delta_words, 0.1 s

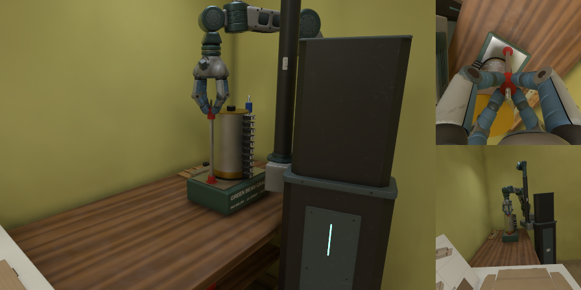R -21 141 962, -1 100 0, -54 0 84, 18, tips 0 -20 156, 19 0 157, 0 17 157, -18 0 157. Base. Camera 478, 0 26 97, 100 0 0

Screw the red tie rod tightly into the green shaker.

R right 2 down 1 away 1 cw 28 close 15t500520490i469500480m500469479r530500481 B500500500
